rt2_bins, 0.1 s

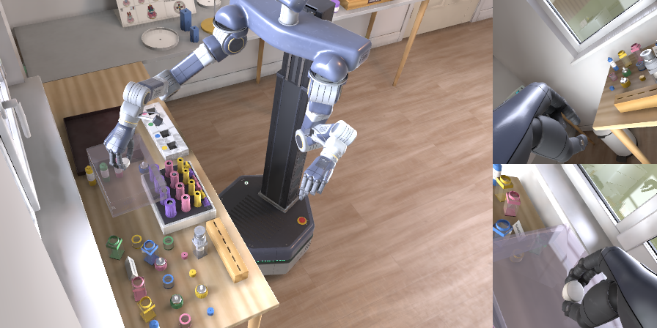R 648 -171 245, 0 0 -100, 99 15 0, 18, tips 14 29 124, 25 63 126, 6 61 125, -10 41 58, -21 40 52. L 346 348 237, 43 5 -90, -90 -9 -43, 7, tips 15 -31 125, 15 -63 126, 6 -43 74, -10 -40 66, -21 -39 60. Base. Camera 1263 762 1442, -55 -39 -74, -64 77 7

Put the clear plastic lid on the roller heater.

0 113 139 131 128 128 128 247 128 128 128 128 128 128 128 128 128 128 128 128 128 128 128 128 128 128 128 128 128 237 128 128 128 128 128 128 128 128 128 128 128 128 128 128 128 128 128 128
